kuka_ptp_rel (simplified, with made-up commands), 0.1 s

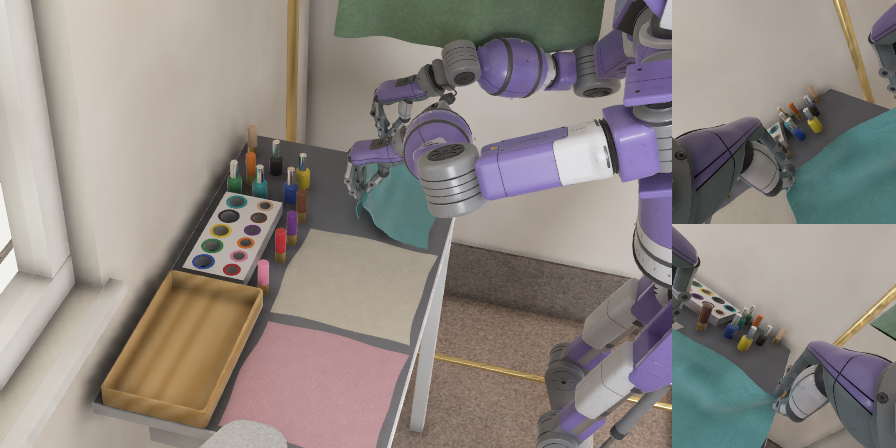R joints 33 37 -26 107 17 -62 34, 525 -226 93, 17 0 -99, 99 1 17, 0, tips 15 34 124, 22 49 125, 4 47 126, -13 47 121. L joints 87 17 -102 94 20 -75 97, 523 -27 94, 17 0 -99, -99 -1 -17, 0, tips 18 -37 124, 22 -50 126, 4 -45 124, -13 -47 122. Torso joints 495. Base. Camera 205 1520 1281, 18 -76 -63, -96 -26 4

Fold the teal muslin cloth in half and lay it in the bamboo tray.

; hold
